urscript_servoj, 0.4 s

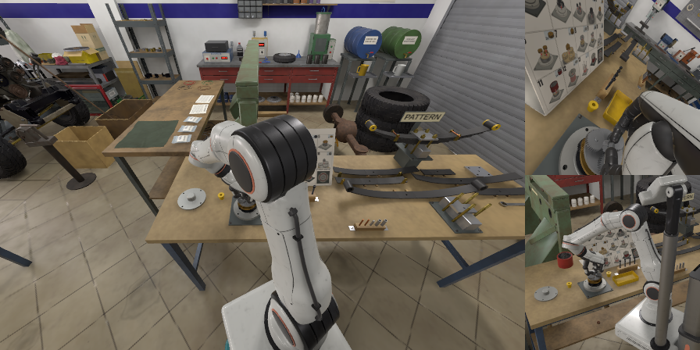R joints -11 16 110 -58 94 109, 510 -36 98, 1 1 -100, -41 -91 -1, 1, tips 24 50 155, 26 80 157, 9 63 92, -14 60 82, -31 58 74. Torso joints 508. Base. Camera 16 122 720, 66 -31 -69, -42 -91 0
servoj([-0.1896, 0.2769, 1.9167, -1.0158, 1.6441, 1.9087])
rq_move(254)
set_thumb([0.024, 0.050, 0.155])
set_index([0.026, 0.080, 0.157])
set_middle([0.009, 0.063, 0.092])
set_ring([-0.014, 0.060, 0.082])
set_little([-0.031, 0.058, 0.074])
set_torso([0.508])
set_base([0.000, 0.000, 0.0000])

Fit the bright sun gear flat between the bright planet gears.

servoj([-0.1894, 0.2877, 1.9168, -1.0114, 1.6319, 1.9185])
rq_move(255)
set_thumb([0.025, 0.056, 0.152])
set_index([0.027, 0.074, 0.154])
set_middle([0.009, 0.064, 0.089])
set_ring([-0.014, 0.060, 0.080])
set_little([-0.031, 0.059, 0.073])
